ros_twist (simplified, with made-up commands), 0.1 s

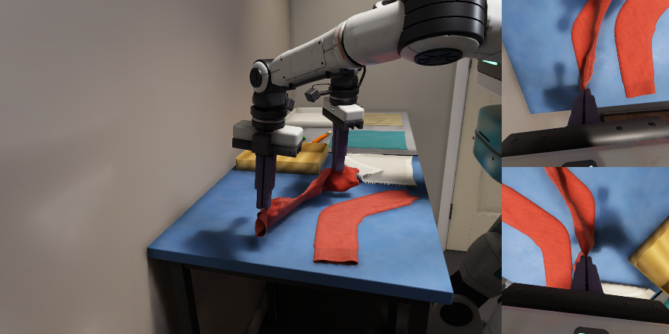R 453 -2 90, 6 -8 -99, 49 -87 10, 2. L 583 237 89, 11 -1 -99, -99 6 -11, 2. Base. Camera 379 882 416, 31 -89 -34, -95 -31 -7

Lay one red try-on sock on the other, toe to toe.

right_twist: {linear: {x: -0.150, y: -0.065, z: 0.110}, angular: {x: 0.04, y: 0.01, z: 0.16}}
right_gripper: {position: 0.000}
left_twist: {linear: {x: -0.179, y: -0.030, z: 0.116}, angular: {x: 0.02, y: -0.01, z: 0.15}}
left_gripper: {position: 0.000}
cmd_vel: {linear: {x: 0.000, y: 0.000}, angular: {z: 0.00}}
